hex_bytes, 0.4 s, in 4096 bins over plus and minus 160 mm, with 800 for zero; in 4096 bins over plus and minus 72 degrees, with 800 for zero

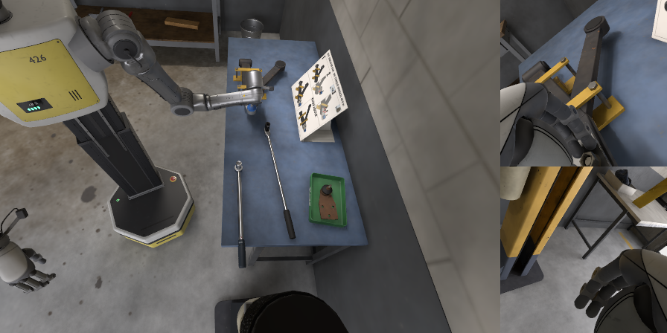R -578 831 87, 0 100 0, 60 0 -80, 43, tips 14 21 134, 25 81 135, 7 80 136, -11 81 131. L 92 930 965, 1 100 -2, -6 -2 -100, 23, tips 15 -31 134, 25 -70 136, 7 -70 135, -11 -43 71. Base. Camera 1025, 6 87 50, 100 -7 0

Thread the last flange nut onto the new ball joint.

80C8037FD80080080095480080080080080080080080080080080080080B7FE8068028043CCC70800800800800800800800800800800800800800800800
